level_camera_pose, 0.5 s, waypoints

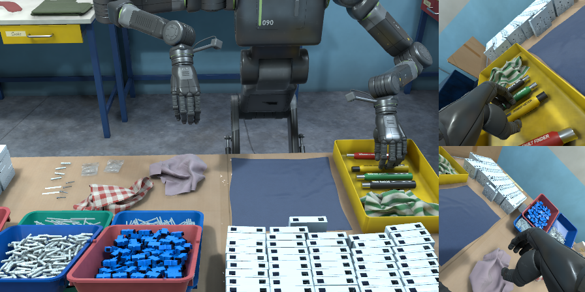R -81 614 1137, 0 100 0, 18 0 -98, 40, tips 15 20 125, 21 74 125, 4 75 125, -12 75 122, -27 77 109. L 464 768 1127, 0 100 -8, -2 8 100, 32, tips 15 -23 124, 21 -70 125, 4 -70 125, -12 -71 122, -27 -73 109. Base. Camera 808, -1 53 85, 100 1 0
R480654534500600500518500402040t500500500i500500500m500500500r500500500l500500500 L616692532500600492498508600032t500500500i500500500m500500500r500500500l500500500 B500500500

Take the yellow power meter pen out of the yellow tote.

Rm500500501r500499500 L616697531500600492498508600032r500499500
